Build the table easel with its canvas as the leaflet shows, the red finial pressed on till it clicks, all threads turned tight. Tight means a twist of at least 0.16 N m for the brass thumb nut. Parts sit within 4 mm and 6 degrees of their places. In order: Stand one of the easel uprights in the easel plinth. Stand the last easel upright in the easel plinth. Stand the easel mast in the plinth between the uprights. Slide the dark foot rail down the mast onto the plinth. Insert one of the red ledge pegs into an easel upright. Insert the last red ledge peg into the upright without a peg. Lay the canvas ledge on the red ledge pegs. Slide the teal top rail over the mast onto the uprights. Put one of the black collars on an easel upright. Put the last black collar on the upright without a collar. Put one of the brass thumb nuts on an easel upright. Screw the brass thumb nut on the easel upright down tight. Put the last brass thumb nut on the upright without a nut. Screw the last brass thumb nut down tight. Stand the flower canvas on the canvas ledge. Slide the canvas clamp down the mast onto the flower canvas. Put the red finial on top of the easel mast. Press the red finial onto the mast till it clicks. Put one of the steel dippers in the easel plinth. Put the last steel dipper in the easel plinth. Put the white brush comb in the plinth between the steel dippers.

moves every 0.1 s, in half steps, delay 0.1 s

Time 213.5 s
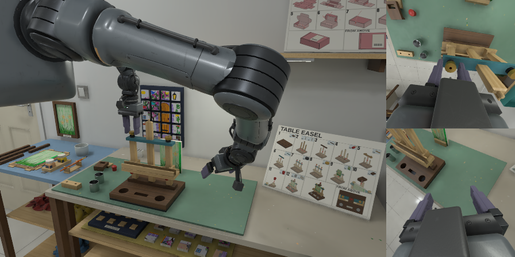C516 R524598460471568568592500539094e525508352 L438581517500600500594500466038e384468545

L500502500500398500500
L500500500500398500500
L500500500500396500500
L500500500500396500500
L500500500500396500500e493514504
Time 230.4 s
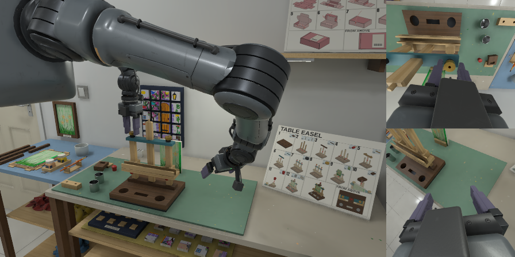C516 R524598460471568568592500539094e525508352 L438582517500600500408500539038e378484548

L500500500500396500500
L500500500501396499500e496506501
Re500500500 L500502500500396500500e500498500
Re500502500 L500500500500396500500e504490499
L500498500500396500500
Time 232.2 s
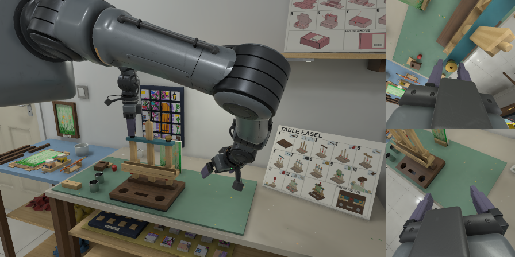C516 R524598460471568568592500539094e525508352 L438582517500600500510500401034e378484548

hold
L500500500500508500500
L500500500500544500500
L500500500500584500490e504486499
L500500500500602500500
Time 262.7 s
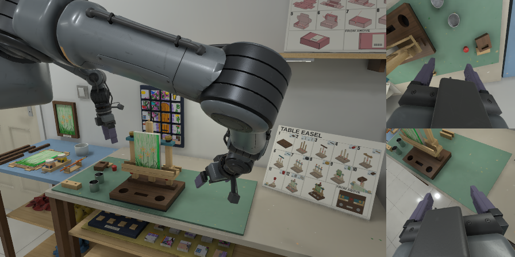C516 R518598444471568568592500539094e519508336 L406600543513599504436505577074e335490532

L457556537499464504500
L457554537497464503500
L456554535496464504500
L457554537497464506500
L459554535499464504500e517524500
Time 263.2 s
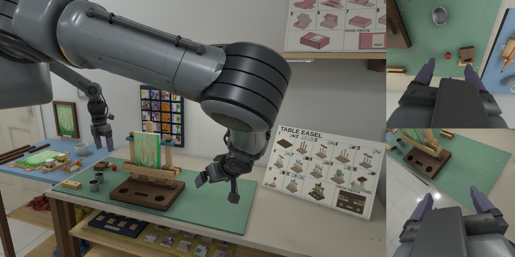C516 R518598444471568568592500539094e519508336 L394615553507600504413504549074e336497531

L462550532499468504500
L466542528499472504500
L476532521500480503500
L484520513500486500500
L493510507500492500500
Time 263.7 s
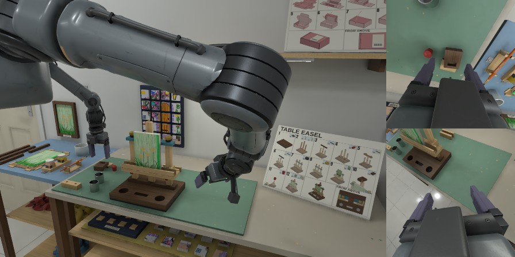C516 R518598444471568568592500539094e519508336 L384628562502600504403501523074e340504531

L496506504
L499502501500498500500
hold
hold
L500500500
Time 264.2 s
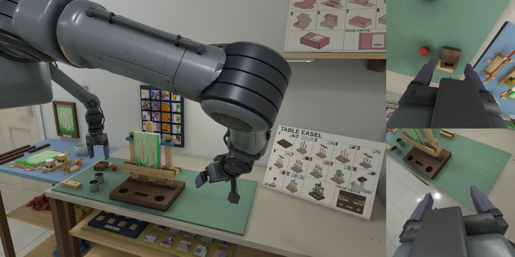C516 R518598444471568568592500539094e519508336 L383630563502600504402501518074e340505530

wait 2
L501526499499502501500
L503550497
L503556494
L501548499
L499528501
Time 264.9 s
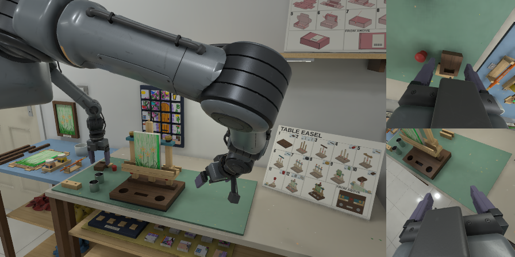C516 R518598444472568568592500539094e519508336 L383638562501600503402501519074e345511530

hold
hold
L500500500500500500460
L500500500500500500460
L500500500500500500460
hold
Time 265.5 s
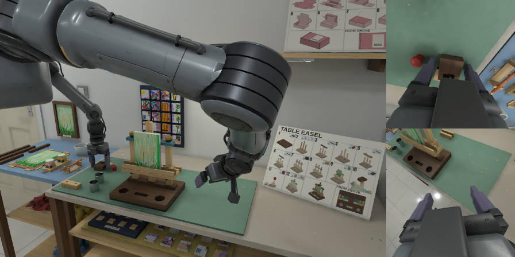C516 R518598444471568568592500539094e519508336 L383642562501600503402501519074e347513529

hold
L501500501500500500460
L500500500500500500460
L500500500500500500490
L500500500500500500490
L500500500500500500490
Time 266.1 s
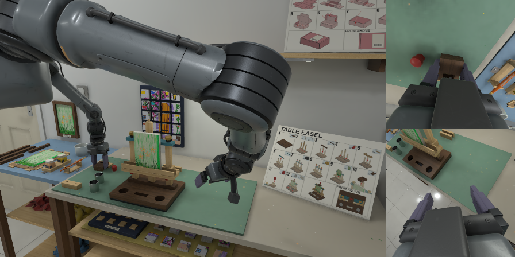C516 R518598444471568568592500539094e519508336 L383642562502600503402501519051e347513529

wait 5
L501476499
L504450496
L516436487500502500500
L530434476e486456511
L545428466499504501500
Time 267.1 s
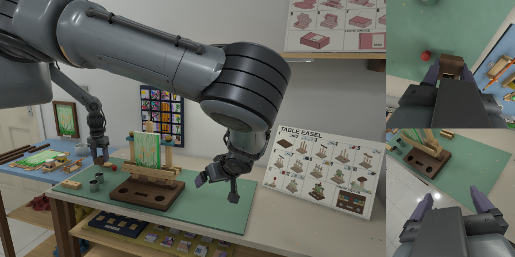C516 R518598444471568568592500539094e519508336 L386631560502600504402501520051e342507530

L551422461
L554420458499504501500
L555420456
L555420456497504500500
L554420458
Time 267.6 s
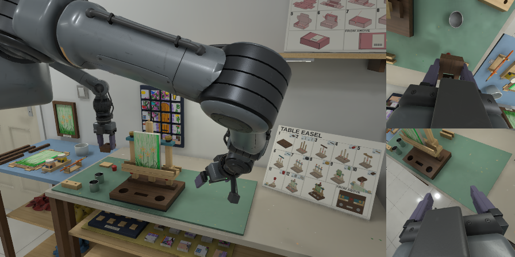C516 R518598444471568568592500539094e519508336 L400609549501600503403501523051e341496532

L555420459499504501500
L555420459499504501500e532466507
L555420456
L553420456499504501500
L555420456
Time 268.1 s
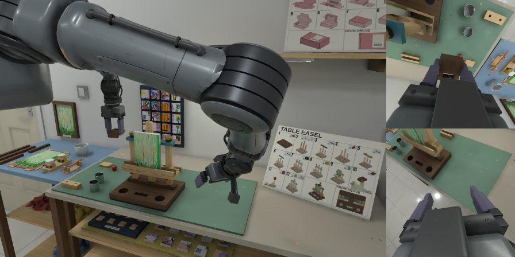C516 R518598444471568568592500539094e519508336 L415586537501600502404500527051e347488534

L557420458499504501500e547444502
L555420456497504500500e557424495
L558422456499504499500e557422489
L564434451500504500500e567438485
L571448444499504501500e578446479
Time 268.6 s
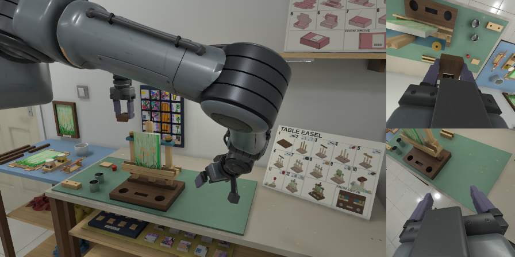C516 R518598444471568568592500539094e519508336 L431564524501600502405501530051e360472533

L578468440499504501500e585456475
L581484440e588476472
L575494442499504499500e581494473
L564500451499504499500e567502476
L544508468
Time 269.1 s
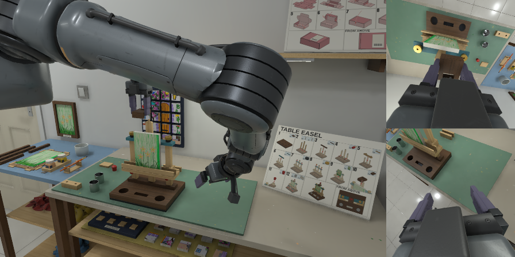C516 R518598444471568568592500539094e519508336 L452558508500600501406500534051e383462526

L524514482
L510512493
L501510499
L500506500
hold
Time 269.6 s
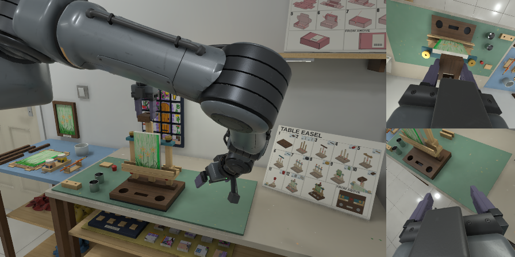C516 R518598444471568568592500539094e519508336 L456561504501600500406500534051e390464523

hold
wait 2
L499502501499502501500
L499508501
L500514500499502501500
L500518500
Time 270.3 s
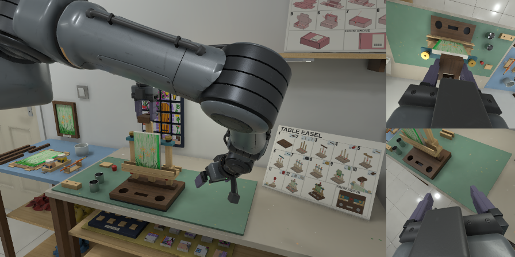C516 R518598444471568568592500539094e519508336 L456562504500600500406500535051e390465523

L500518500
L500518500
L500520500
L500526500
L500534500
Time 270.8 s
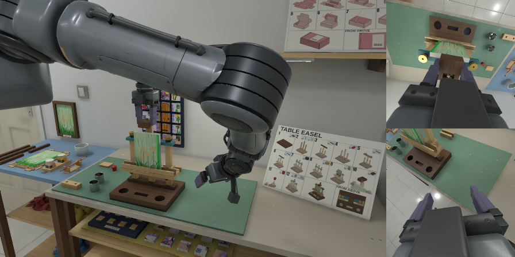C516 R518598444471568568592500539094e519508336 L456568504500600499407500536051e392468524

L501538501
L501532501
L500524500
L500512500
L499506501
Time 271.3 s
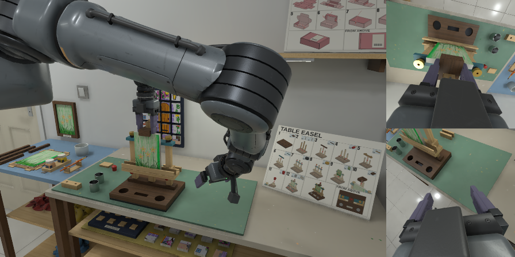C516 R518598444471568568592500539094e519508336 L457575504500600499407500536051e393473524

hold
hold
L499504501501498501514
hold
L499502501500500500500
hold
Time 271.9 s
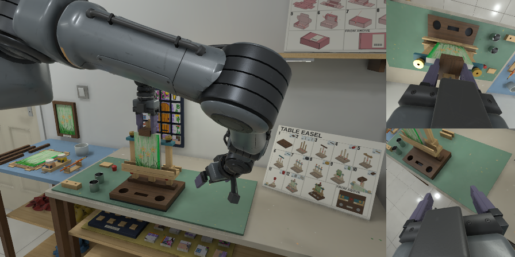C516 R518598444471568568592500539094e519508336 L457575504500600499406500535051e393473524

L500502500
hold
hold
hold
L497474497
L493452493501500499484e486462500
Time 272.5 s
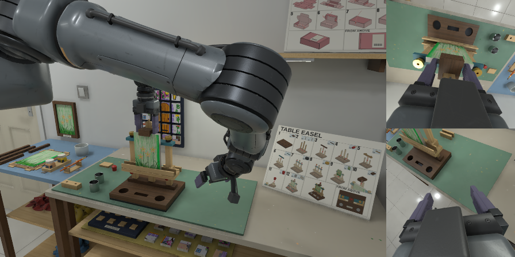C516 R518598444471568568592500539094e519508336 L456576504499600499406500535065e393474524

L476452482e477462503
L455466466504500499500
L437484450507500499500
L427496443507500499500
L421506443507500499500
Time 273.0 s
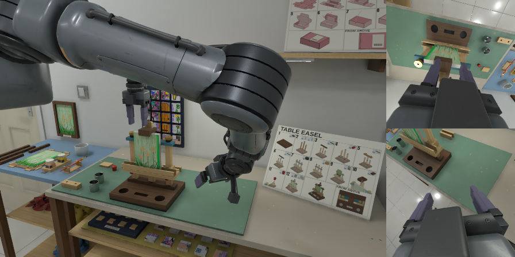C516 R518598444471568568592500539094e519508336 L447566497501600503406500535049e386466525

L417514453507500499500
L418530480507500499500e469510514
L424548508508500497500e463522517
L442558538508500497500e453534521
L460564562508500497500e449540520
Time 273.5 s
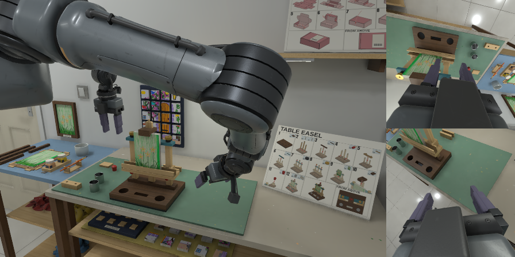C516 R518598444471568568592500539094e519508336 L425572489504599510406500535049e378469529

L471564573508500497500e446540517
L474564576508500497500e436550515
L476564578506500497500e435556514
L477564576506500497500e431558510
L477562576508500497500e435558503
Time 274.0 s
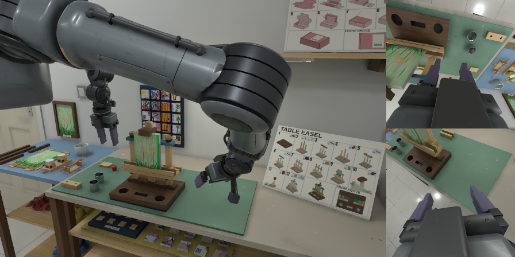C516 R518598444471568568592500539094e519508336 L416590509506598517406500535049e362482534

L474562576508500497500e449542497
L477564576507500496500e453536496
L477562576507500496500e453542493
L476562575507500496500e465534493
L477562576507500496500
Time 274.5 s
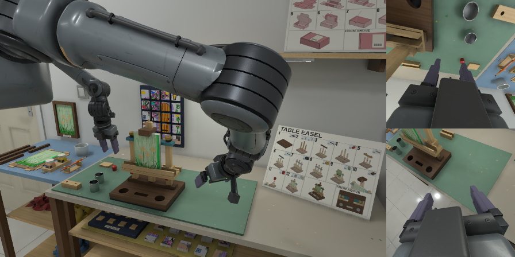C516 R518598444471568568592500539094e519508336 L410608530509597524406500535049e347495533

L478562578508500497500e484532493
L478562575508500497500e486538491
L480556565506500497500
L484544555504500496500
L493530538
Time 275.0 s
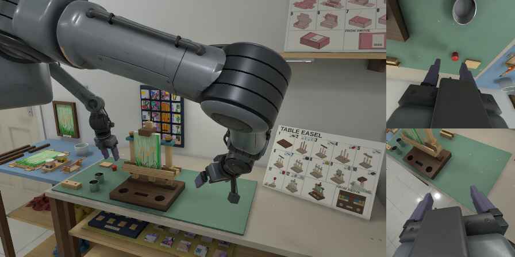C516 R518598444471568568592500539094e519508336 L403625551510595530406499535049e344504531

L493520524501500499500
L496512513503500500500
L499508507
hold
L501500501
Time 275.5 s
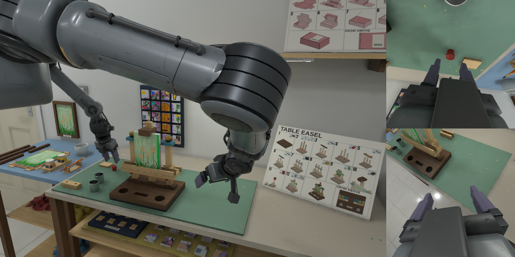C516 R518598444471568568592500539094e519508336 L401631558512594532406500535049e345507531

hold
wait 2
L503524503
L507550507
L507556507
L504548507
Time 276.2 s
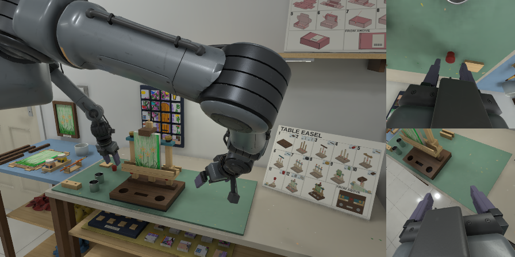C516 R518598444471568568592500539094e519508336 L402637559512594532406500535049e348511530

L501528504
L500508500
hold
L499500501500500500460
L500500500500500500460
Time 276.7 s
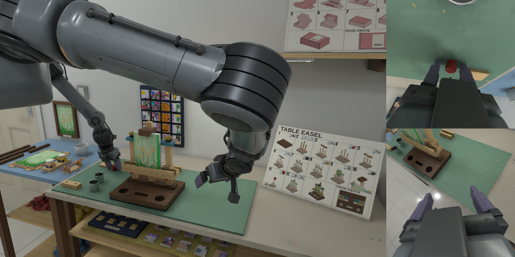C516 R518598444471568568592500539094e519508336 L403643559512594532406500535049e352515529

L500500500500500500460
hold
L499500501500500500465
hold
hold
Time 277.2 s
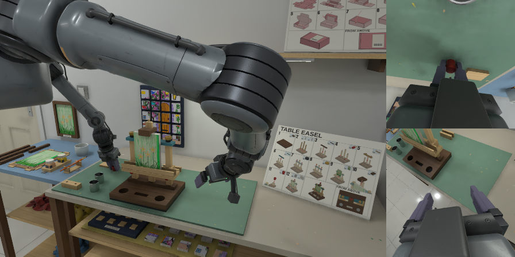C516 R518598444471568568592500539094e519508336 L403643560512594532406500535025e352515529

hold
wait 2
L501476499
L504450496
L514436489500504500500e482454513
L524430479500508500500
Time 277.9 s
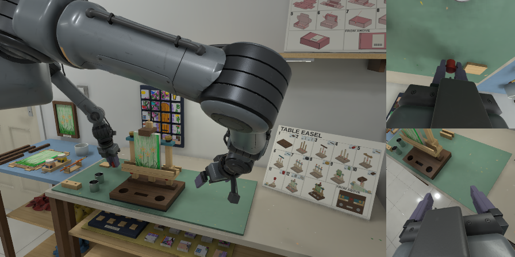C516 R518598444471568568592500539094e519508336 L403636559512594533406500535025e349512530

L537422469500510500500
L543416463500512500500
L545412463499514501500
L547412462499514501500
L547412462500514500500
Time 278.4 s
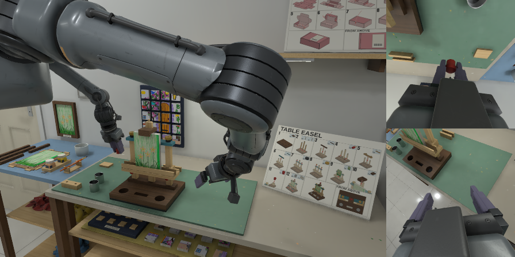C516 R518598444471568568592500539094e519508336 L414613550516594531411500546025e345500532

L544412462500514500500e508460506
L544412462499514501500e517460506
L547412462499514501500e524460504
L545412461500512500500e523462506
L545412461500512500500e528460503
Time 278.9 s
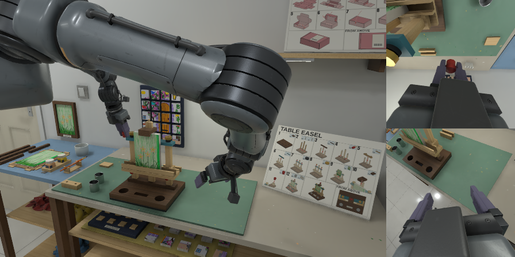C516 R518598444471568568592500539094e519508336 L426588539520594529418500557025e348489534

L547412462500514500500e533458502
L547412462499514501500e535456499
L548416458499516501500e537458497
L553422454500516500500e541460496
L565442447500514500500e561464493
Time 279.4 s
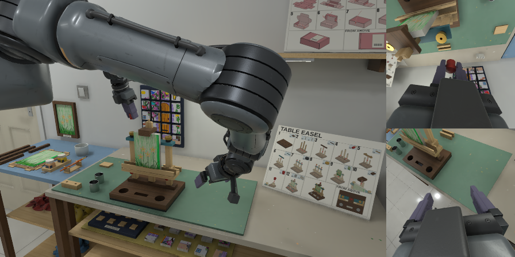C516 R518598444471568568592500539094e519508336 L439564527524594525427500568025e356477534

L572466440500512500500
L572484440500512500500
L562496447500512500500
L541508465
L521514482499504499500
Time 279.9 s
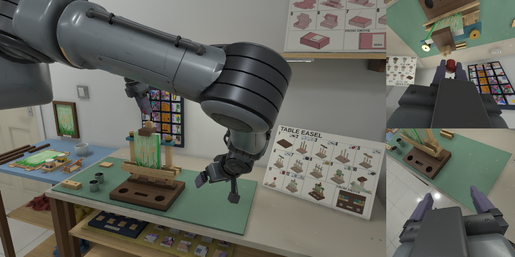C516 R518598444471568568592500539094e519508336 L457557512526594523435500576025e376472530

L509514492
L503510497
L500506500
hold
hold
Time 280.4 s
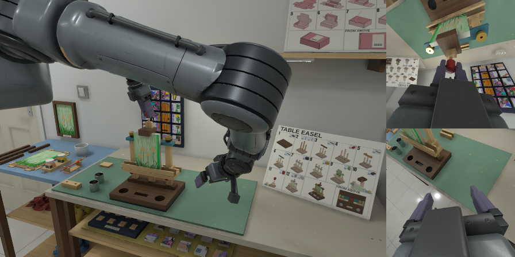C516 R518598444471568568592500539094e519508336 L459560510527594522436500577025e379474529

hold
hold
L503502500501500501500
L504504499500500503500
L501504499
L499506499
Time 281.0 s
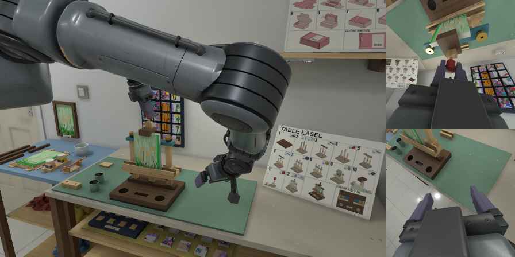C516 R518598444471568568592500539094e519508336 L459560510526594522436500577025e380474529

L500508500
L500508500
L499508501
L499510501
L500510503
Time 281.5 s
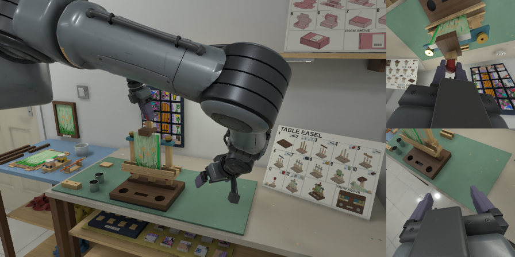C516 R518598444471568568592500539094e519508336 L459562510526594522436500577025e381475529

L500510503
hold
hold
hold
L499506499501500501511
hold
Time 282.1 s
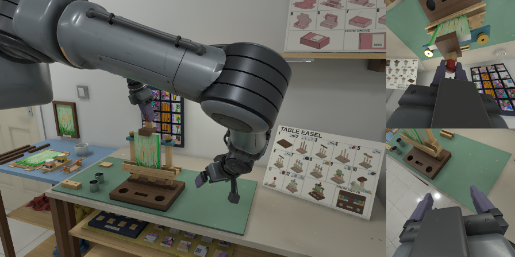C516 R518598444471568568592500539094e519508336 L459563511526594522436500577025e381476529

hold
hold
hold
hold
L500488500
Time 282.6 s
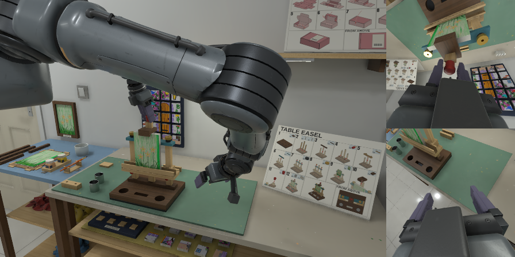C516 R518598444471568568592500539094e519508336 L459564510525594523436499577036e381476529

L500474500
L497464497e494466497
L494462494e494452494
L493472493e493462496
Le497482497
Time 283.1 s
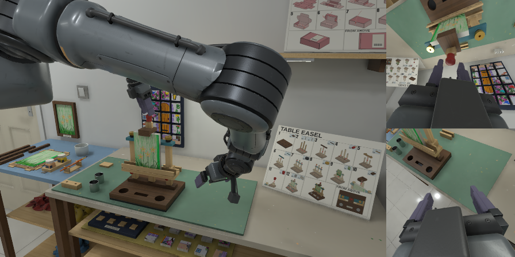C516 R518598444471568568592500539094e519508336 L458556510526594523436499577036e380469528

hold
hold
L500500500500500500464
L500500500
hold
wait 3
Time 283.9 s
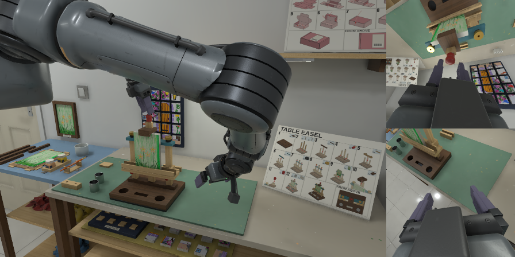C516 R518598444471568568592500539094e519508336 L458556509526594523436499577029e380467528

hold
hold
L500504500
L500512500
L500518500
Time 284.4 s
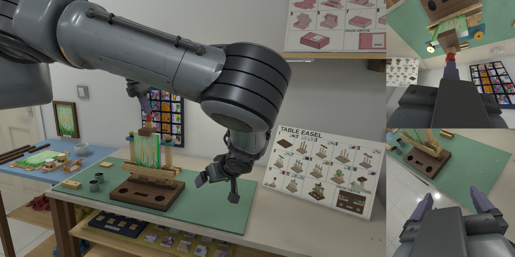C516 R518598444471568568592500539094e519508336 L458556509526594523436499577000e380467528

L500520500
L497522500
L497530497
L496534496
L494534494497500503500
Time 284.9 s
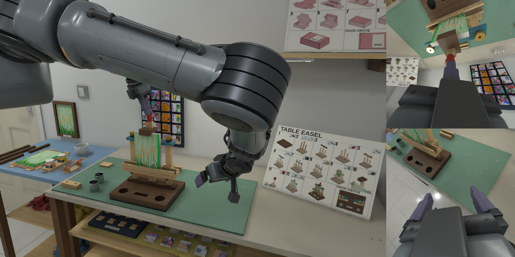C516 R518598445471567568592500539094e519508336 L458558510527593523436499577000e380469528

hold
hold
L494510494497500503540
L493486493497500503540
L486468486499500501540
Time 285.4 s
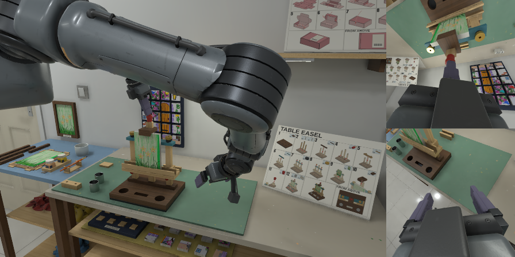C516 R518598445471568568592500539094e519508336 L458558509527594523436500577000e380469528

L473460473500500500540e492458491
L454476453501500501540e490448490
L439492439499500501540e492466491
L442500442499500501540e494478494
L456500456500500500529e503470489
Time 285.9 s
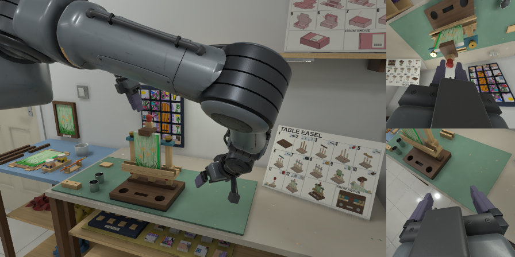C516 R518598444471568568592500539094e519508336 L448551499526594522436500577033e377460527

L476500476e506476489
Le501490496
hold
hold
L501502499
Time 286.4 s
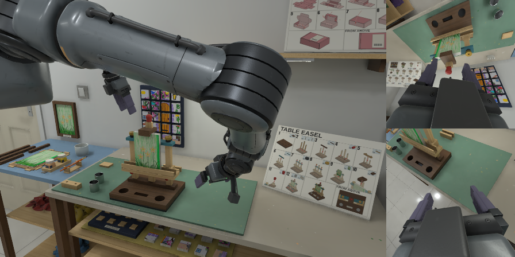C516 R518598444471568568592500539094e519508336 L442551494526594522436499577062e377455525

L501504496497498500500
L503508492494496497500
L507514484490494496500
L509518477486490494500
L511522472480488491500e491540514
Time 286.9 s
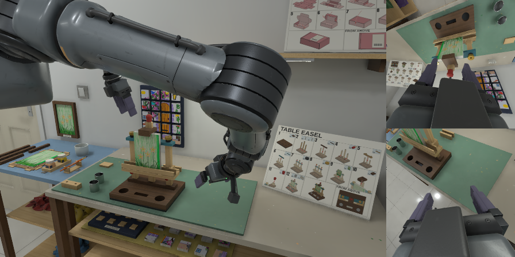C516 R518598444471568568592500539094e519508336 L443554491527595518433505574062e377457526

L511526466476484490500
L513528462473480490500
L514530460472478489500e483554517
L517530458468474487500e476568518
L517530458463468489500e473568515
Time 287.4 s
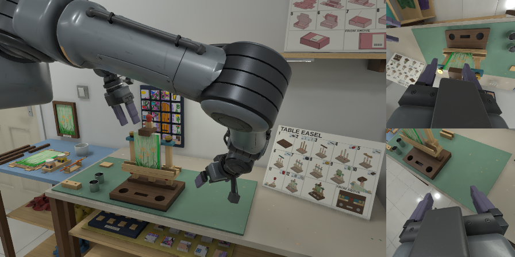C516 R518598444471568568592500539094e519508336 L447561481535594500423529556062e375469530

L517530460460464489500e467568513
L517530466460460489500e462574510
L516528470459456490500e459576504
L514528477458452491500e455574500
L511530486459448493500e448574498
